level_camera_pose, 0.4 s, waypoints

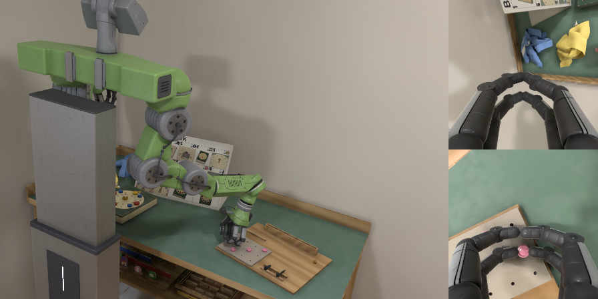R 108 996 1510, -31 94 -14, -42 0 91, 0, tips 18 -12 127, 18 4 125, -18 15 130, -18 -16 130. L -472 627 2007, 24 85 47, -54 51 -67, 0, tips 19 4 146, 18 -5 145, -18 -5 146, -18 4 146. Base. Camera 1816, 4 37 93, 100 -9 0
R527749627469594486458500591000t500500500i500500500m500500500r500500500 L382657752524585547446551433000t500500500i500500500m500500500r500500500 B500500500

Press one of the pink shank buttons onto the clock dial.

R527748627469594486458500591000t500507496i500490494m500477486r500523486 Lt500470480i500539471m500539470r500461470
